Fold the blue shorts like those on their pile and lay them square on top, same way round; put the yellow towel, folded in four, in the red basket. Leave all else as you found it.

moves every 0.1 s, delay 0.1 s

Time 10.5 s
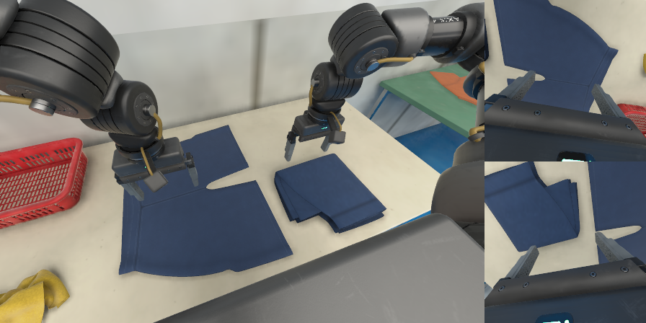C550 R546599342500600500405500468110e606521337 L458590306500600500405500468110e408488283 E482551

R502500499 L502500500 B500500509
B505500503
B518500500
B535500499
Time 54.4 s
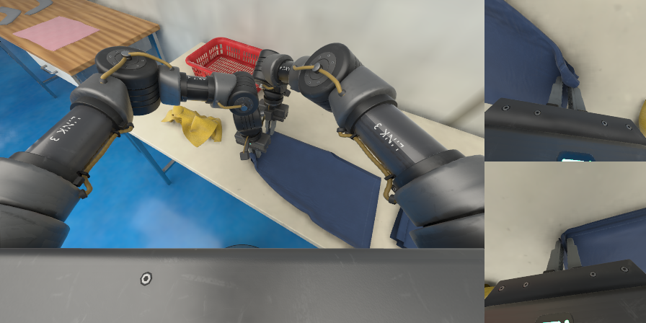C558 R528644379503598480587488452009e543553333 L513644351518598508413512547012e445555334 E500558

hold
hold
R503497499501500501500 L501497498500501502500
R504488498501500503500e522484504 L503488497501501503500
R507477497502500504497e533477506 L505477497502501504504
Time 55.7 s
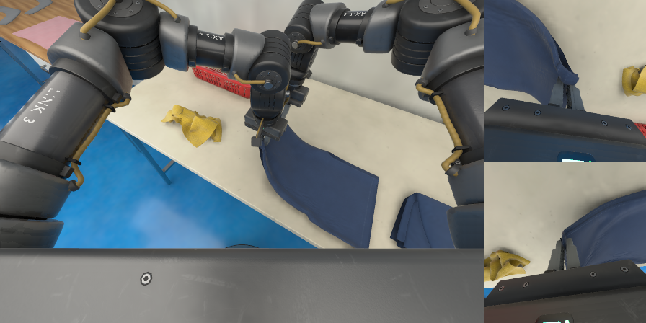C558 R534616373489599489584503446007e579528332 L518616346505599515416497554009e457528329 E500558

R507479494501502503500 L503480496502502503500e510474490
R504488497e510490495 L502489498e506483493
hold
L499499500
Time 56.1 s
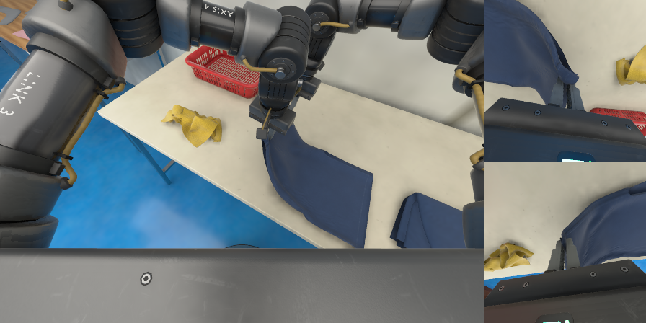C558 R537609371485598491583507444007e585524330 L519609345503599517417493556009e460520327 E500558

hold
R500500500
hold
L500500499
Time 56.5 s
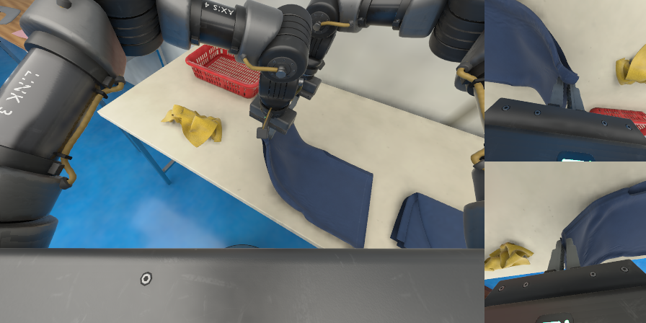C558 R537609371485598490583507444007e585524330 L519609345503599517417493556009e460521326 E500558

hold
R500500499 L499500499
hold
hold
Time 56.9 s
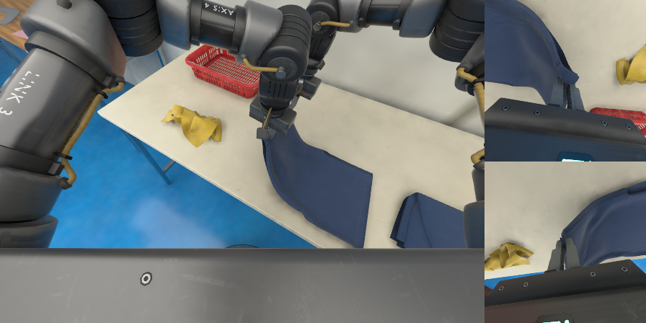C558 R537609370486598490583507444007e585524330 L519609344503599517417493556009e460521326 E500558

hold
hold
R501490499501502501500 L500490498501502501500
R502480497502503502500 L501480497502503502500
R504468494503504503500 L502469495503504503500e507473488
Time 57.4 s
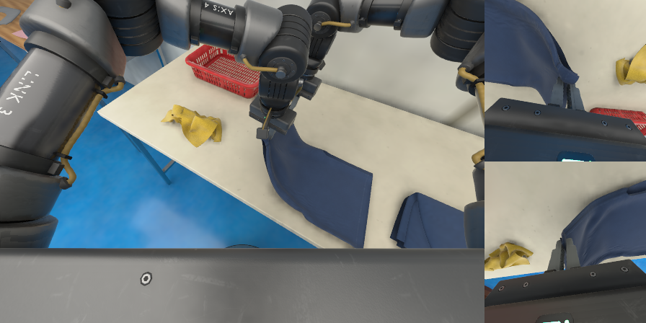C558 R538607370484598491582508443007e588522328 L520607344503598517418492557009e461518325 E500558

R505463492504504504500 L502463494503504504500e509463482
R504460491504504505500 L500459494503504505500e509460479
R503460492504505505500 L499459495503505505500e507464479
R503460492503505504500 L498461496504505505500e507463476
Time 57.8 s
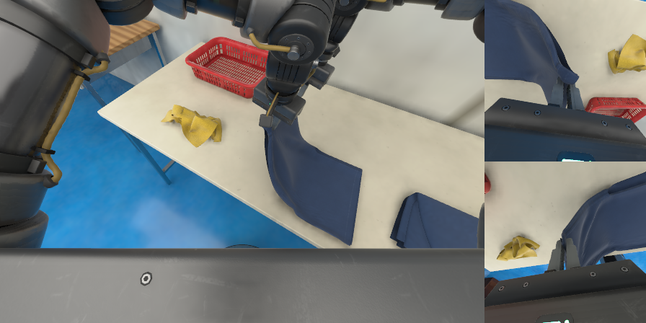C558 R539592367478598498578516439007e597515323 L520592342498598522422485561009e464503318 E500558

R502461493503505504500 L497461497504505505504e506464474
R501461492504505505500e517480483 L496461496504505505500e504468476
R501462492504505505500e515477481 L496461496504505505500e502473478
R501462493504506504500e513477481 L496462497504506505500e502470473
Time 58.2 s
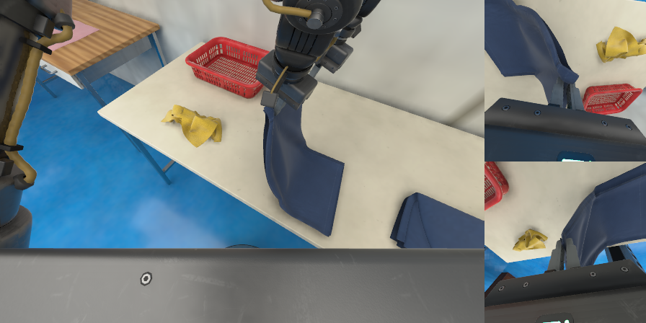C558 R540576364472596504572524435007e604506316 L519576341494596527428477565009e466490308 E500558

R500465494504507504500e511483483 L495464497504507504500e500470472
R499465493504509504500 L493464498504508504500e494473475
R498465492504509503500 L491465499504509503500e491477480
R497465492504510503500 L489465500504510504500e488478480
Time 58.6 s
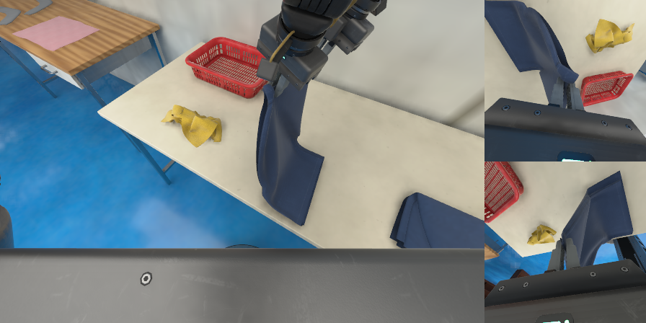C558 R540562362468594513563532429007e609500310 L517561340491594534436469571009e464479298 E500558

R495466491505510503500 L488466500505510504500e486480481
R494467490505510503500 L487466500505510503500e485481482
R493468490505510503500 L486467501505510503500e483482482
R492469491504510503500 L485469501504510504500
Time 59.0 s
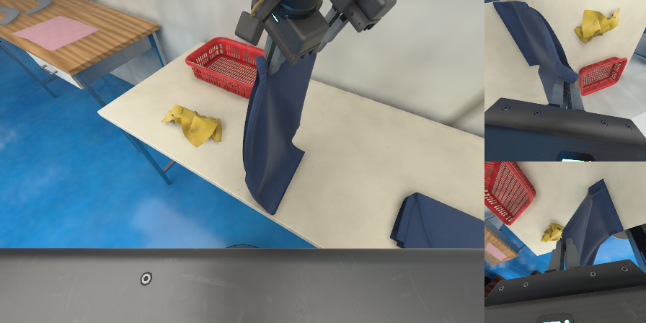C558 R538548358466591524551539424007e611494304 L512548340493591541449461577009e458471291 E500558

R492471492504510503500e498480483 L485471501504510504500
R491473493504510503500e496478483 L485473501505510503500
R490474492504510502500 L485474501505510502500
R488475492504510501500 L484475501504510502500
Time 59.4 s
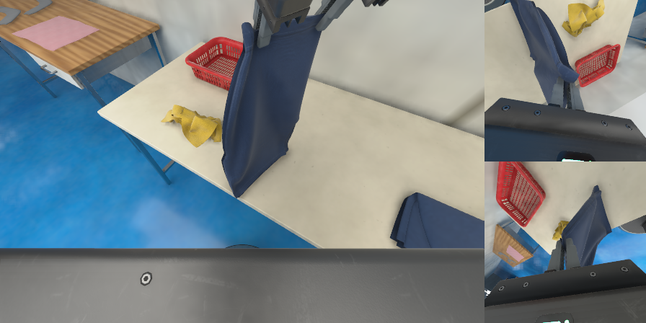C558 R535536354467588534538545420007e609486298 L506536341495588547462454580008e450466285 E500558

R487476493504511501500 L483476502503510501500
R485477494504511501500e484480487 L482477503504510501500
R485478493504511501500e481476483 L481478504504510501500
R484479492504510501500e479477484 L480478504504511501500
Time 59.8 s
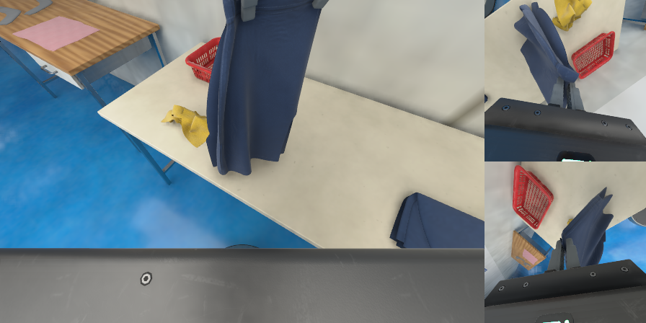C558 R529527351471585543525550417007e603478293 L499527342501585552475450583008e439463281 E500558

R482480492504510501500 L479479504504511501500
R481482493504510501500 L479481505504510501500
R481484494504510501500 L479483506504509501500
R484487495503509501500 L482487505503508501500
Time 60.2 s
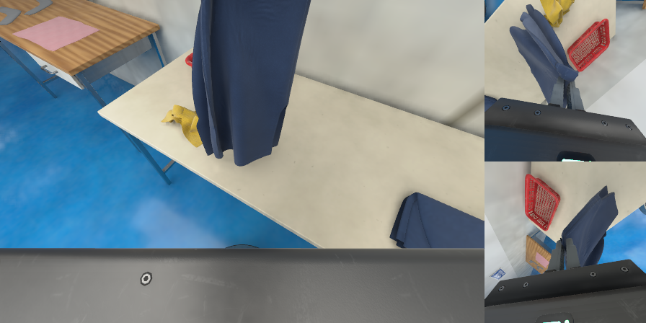C558 R522519349477582552512555418007e593471289 L491519344508582556488445583008e427462278 E500558

R488490496502507500500 L486490503502506501500
R494494497 L493494501501504501500
R499498499
L501499500
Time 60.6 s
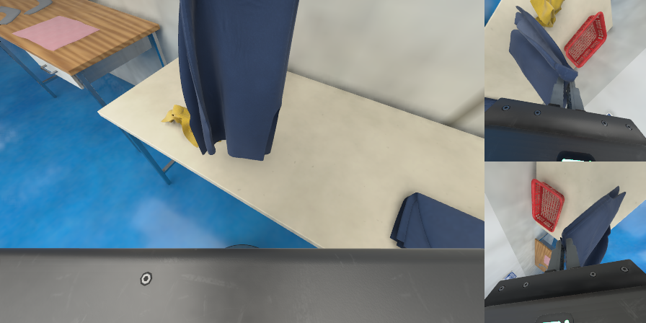C558 R518515347481581555506557418007e589468287 L486515345512581557495443582008e422462278 E500558

hold
hold
hold
R499499499
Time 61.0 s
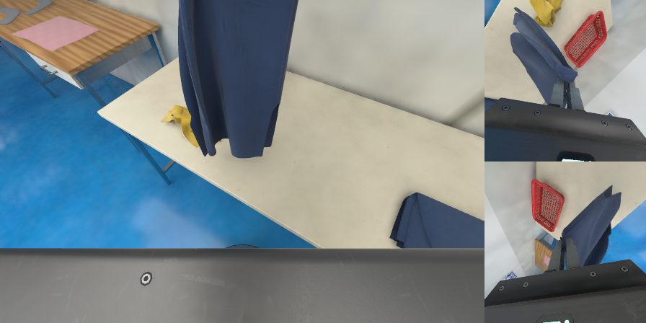C558 R518515347480581555506557418007e588469287 L486515345512581557495443582008e422462277 E500558

R499499499
hold
hold
hold
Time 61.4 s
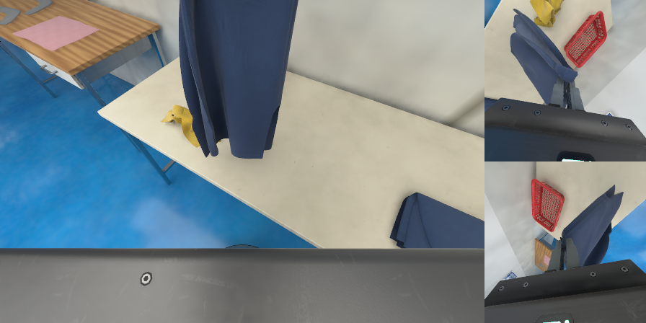C558 R517515347481581555506557418007e588468287 L486515345512581557495443582008e422462277 E500558

hold
hold
R500500500
hold
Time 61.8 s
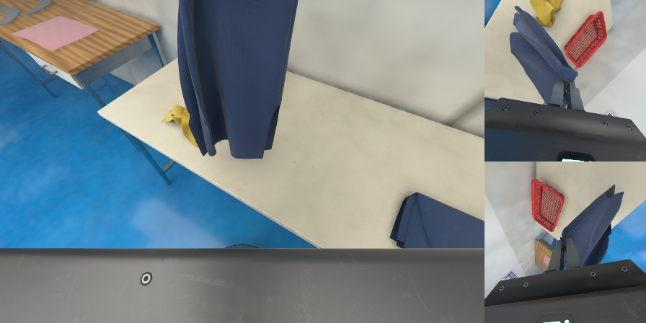C558 R517515347481581555506557418007e588468287 L486515345512581557495443582008e422462277 E500558

hold
hold
hold
hold
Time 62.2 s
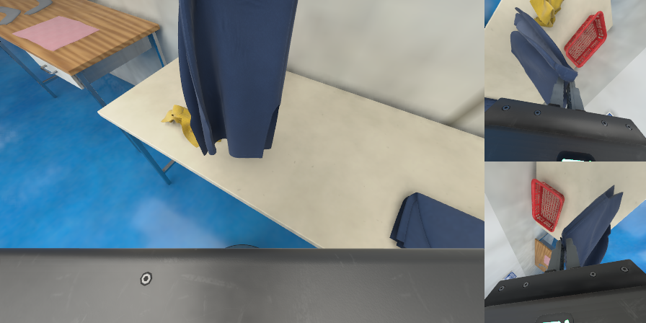C558 R517515347481581555506557418007e588468287 L486515345512581557495443582008e422462277 E500558

hold
hold
hold
hold
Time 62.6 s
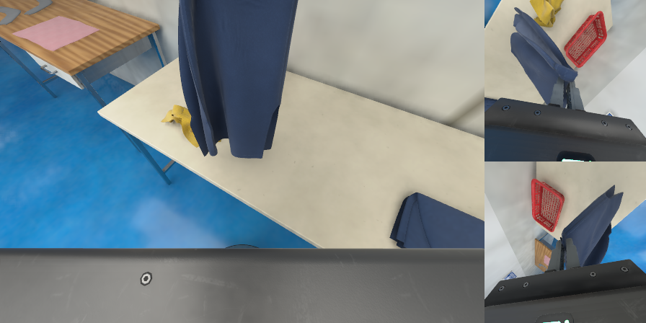C558 R517515347481581555506557418007e588468287 L486515345512581557495443582008e422462277 E500558

hold
hold
hold
hold
hold
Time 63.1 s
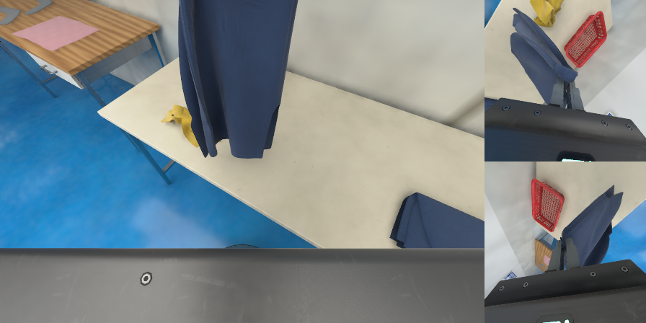C558 R517515347481581555506557418007e588468287 L486515345512581557495443582008e422462277 E500558

hold
hold
hold
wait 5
B500500504
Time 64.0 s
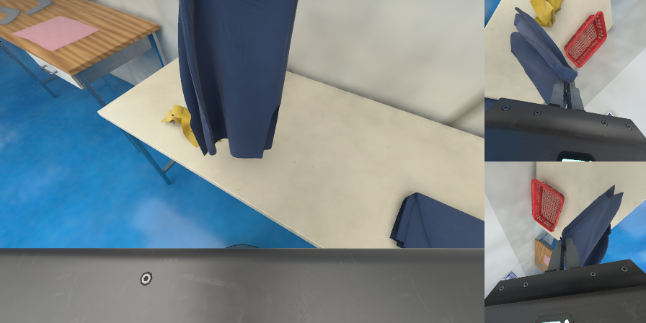C558 R517515347481581555506557418007e588468287 L486515345512581557495443582008e422462277 E500558

B500500514
B500500528
B500500543
R497499500 L497500500 B500500555
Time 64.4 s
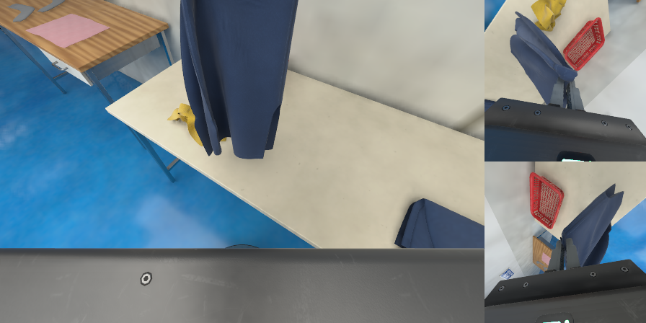C558 R517515347480581555506557418007e587468287 L486515345511581557495443582008e421462277 E500558

L496500499501499500500 B500500565
L497499499 B500500571
R499500499 B500500577
B500500580
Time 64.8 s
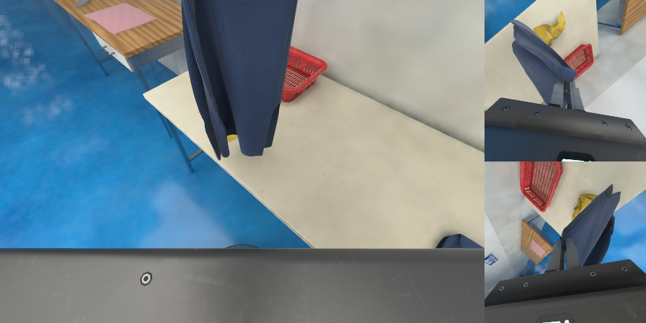C558 R517515347481581555506557418007e588468287 L486515345511581558494443582008e422462277 E500558

B500500578
B500500574
B500500568
B500500559
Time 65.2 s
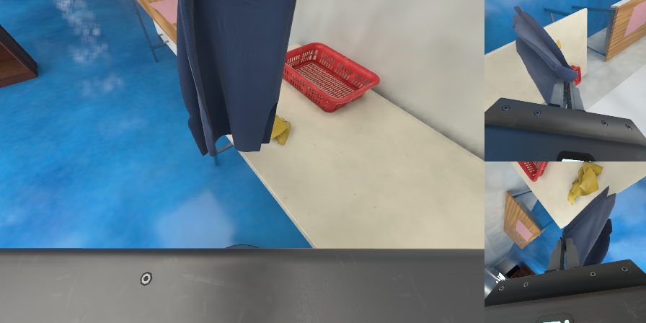C558 R517515347481581555506557418007e588468287 L486515345511581558494443582008e422462277 E500558

B500500547
R502499499 B500500534
L502500500500500500500 B500500520
B499500508
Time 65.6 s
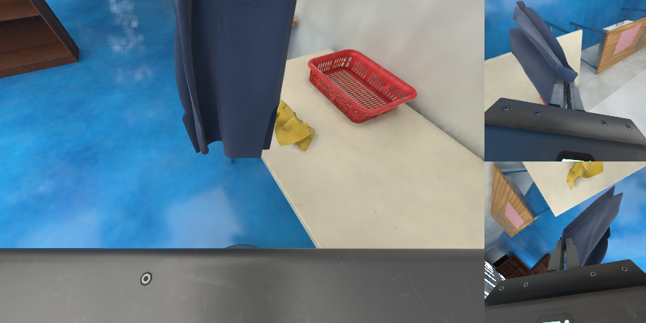C558 R517515347481581555506557418007e588468288 L486515345511581558494443582008e422462277 E500558

R503500499 L503499500 B494500500
L502499499 B486500499
B477500499
B468500500
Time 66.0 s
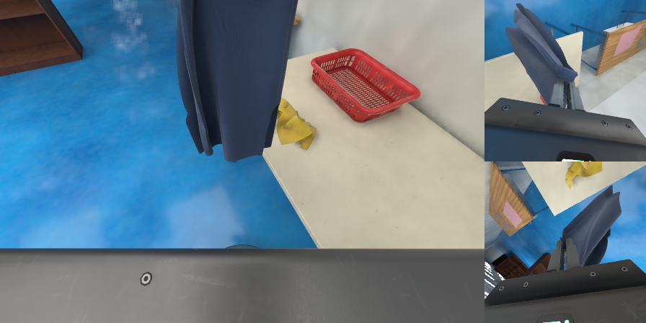C558 R517516347481581555506557418007e588468286 L486516345511581557494443582008e422462276 E500558

R499497495501500500500 B460500500
B453500500
B446500500
B440500500
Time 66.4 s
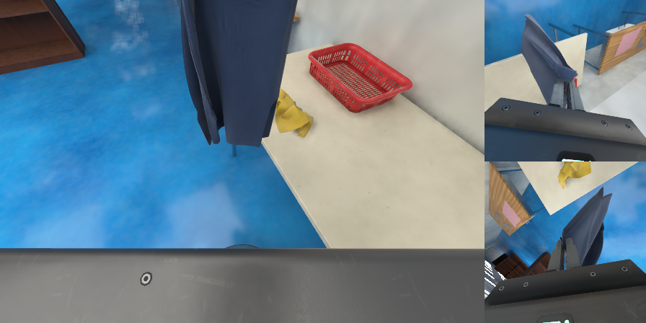C558 R517515347481581555506557418007e588468287 L486516345511581557494443582008e422462277 E500558

B436500500
B432500500
B429500501
B427500501
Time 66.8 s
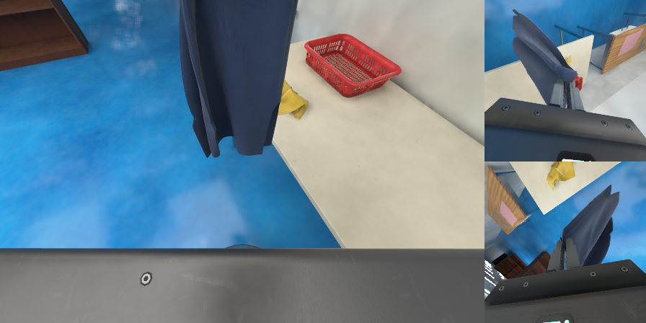C558 R517515347480581556506557418007e588469287 L486515345511581558494443582008e422462277 E500558

B425500500
B426500500
B426500500
B429500501
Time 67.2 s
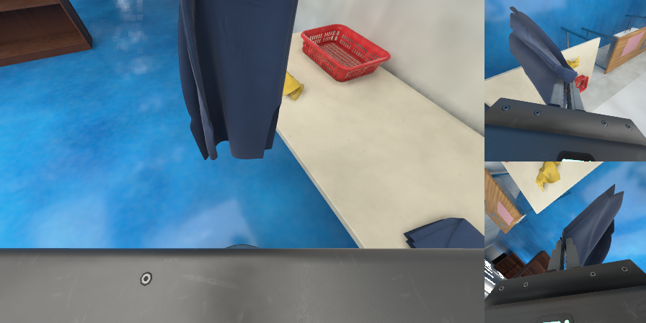C558 R517515347480581556506558418007e588469288 L486515345511581558494443582008e422462278 E500558

B431500500
B437500500
B442500500
R500501503 B446500501
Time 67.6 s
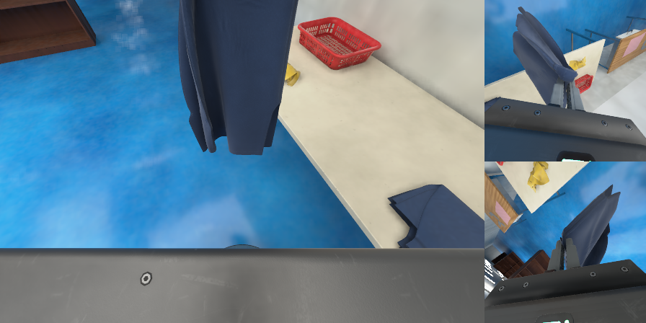C558 R517515347480581556506558418007e588469288 L486515345511581558494443582008e422462278 E500558

B454500501
B462500500
B470500500
B478500500
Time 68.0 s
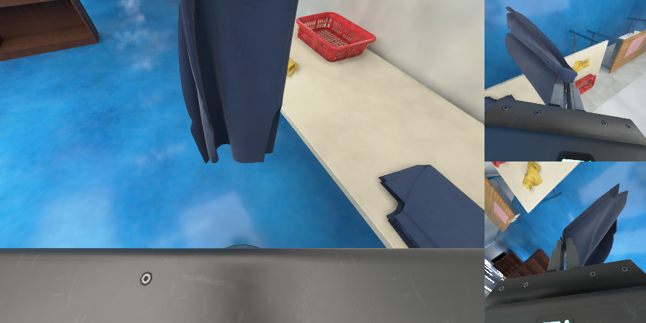C557 R517515347481581556506558419007e588469288 L486515345511581558494442582008e422462278 E500558

B487500500
B495500499
B500500494
B500500486
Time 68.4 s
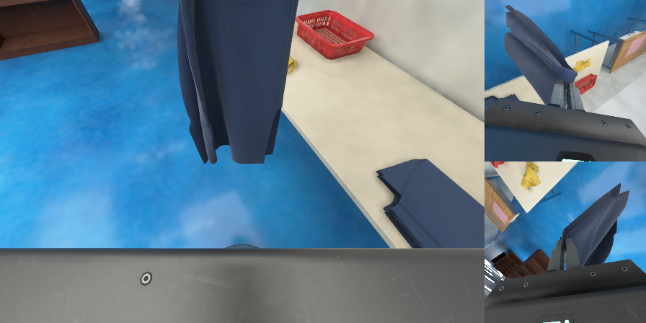C558 R517515347481581556506558418007e588469288 L486515345511581558494443582008e422462278 E500558

B500500476
R502499498 B500500467
L502498497 B500500458
L502499499 B500500449
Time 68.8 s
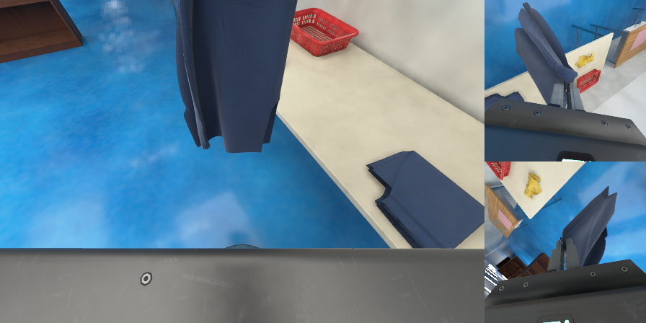C558 R517515347481581556506558418007e588469288 L486515345511581558494443582008e422462278 E500558

R502500500 L501499500500501500500 B500500442
L501500500 B500500436
B500500430
L501499499 B500500425
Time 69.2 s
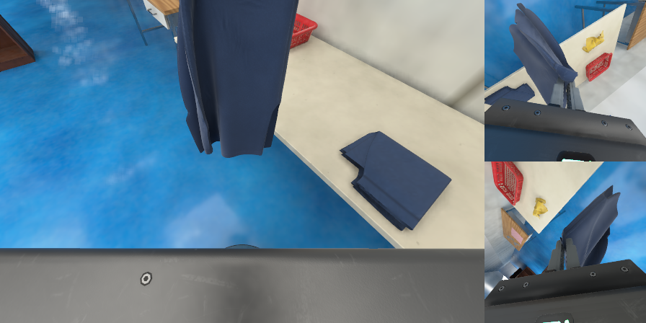C558 R518515347481581555506557418007e589469287 L487516345512581557495443582008e422462277 E500558

B500500420
R501499499500501500500 B500500417
B500500415
B500500414
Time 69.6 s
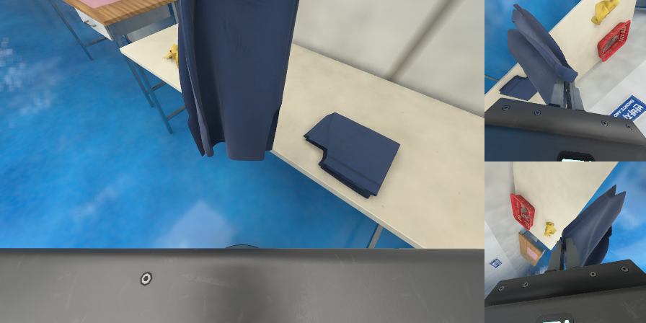C558 R518515347481581556505557418007e588468287 L487515345512581557495443582008e422462277 E500558

B500500414
B500500414
B500500416
B500500419
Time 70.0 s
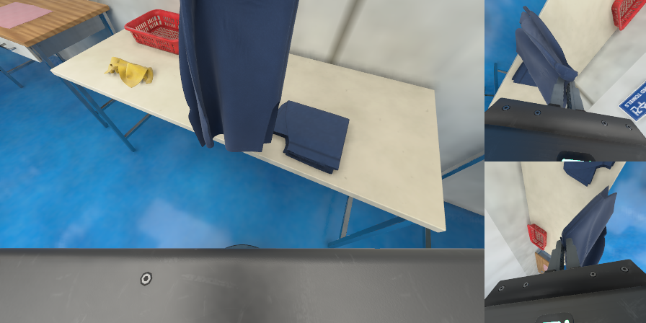C558 R518515347481581556505557418007e588468287 L487515345512581557495443582008e422462278 E500558

B500500422
B500500427
B500500433
B500500439
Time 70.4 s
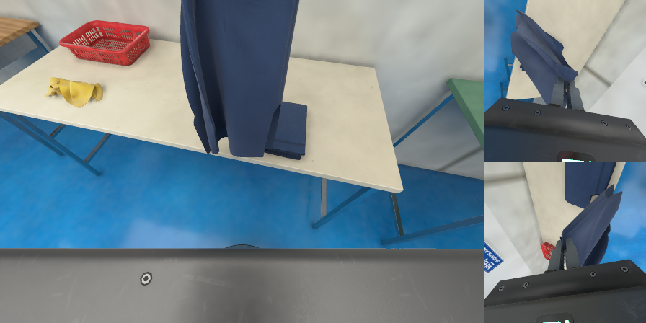C558 R518515347481581556505557418007e588468287 L487515345512581557495443582008e422462278 E500558

B500500448
R499500500 B500500454
L498499499 B500500463
R498500500 L498499499500500500504 B500500471
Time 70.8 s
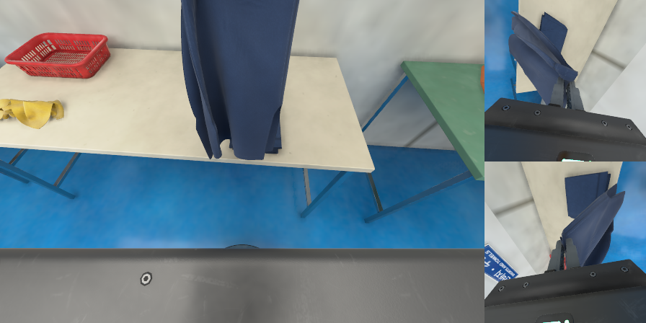C558 R518515347481581556505557418007e588469287 L487515345512581557495443582008e422462278 E500558

R498499500500500500500 B500500480
B500500490
R499500499
R499500499
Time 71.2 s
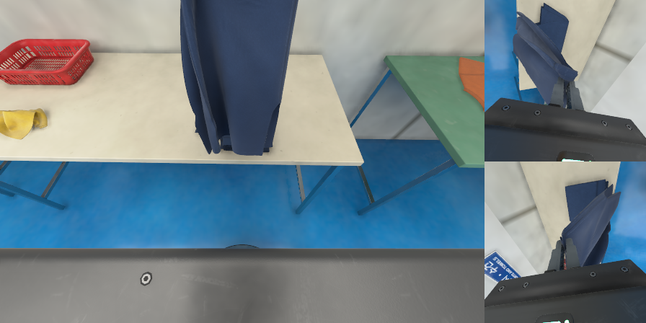C558 R517515347481581555505557418007e588469288 L486515345512581557495443582008e422462277 E500558

hold
L499500499
hold
hold
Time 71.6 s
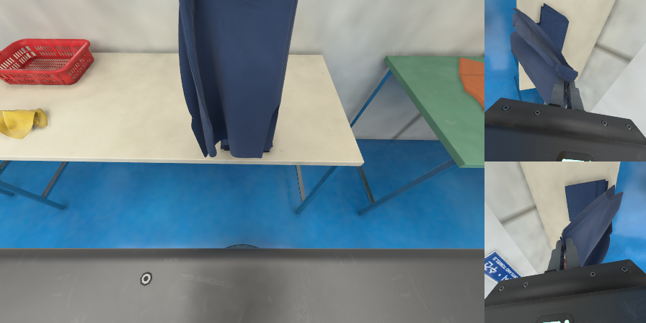C558 R517515347481581555505557418007e588469288 L486515345512581557495443582008e422462278 E500558

L500499500
hold
hold
hold
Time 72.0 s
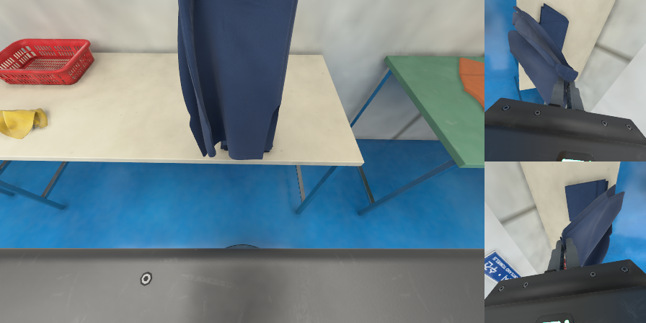C558 R517515347481581555505557418007e588468287 L486515345512581557495443582008e422462278 E500558

hold
hold
hold
hold
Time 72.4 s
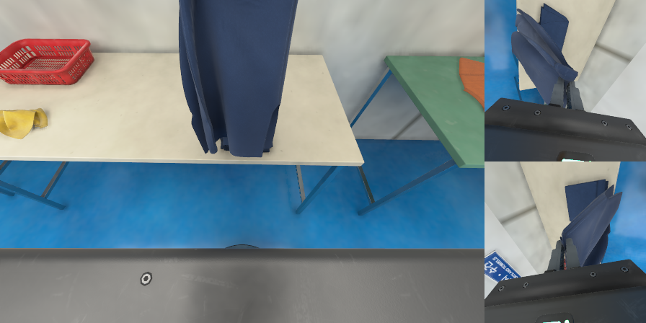C558 R517515347481581556505557418007e588468287 L486515345512581557495443582008e422462278 E500558

hold
hold
hold
hold
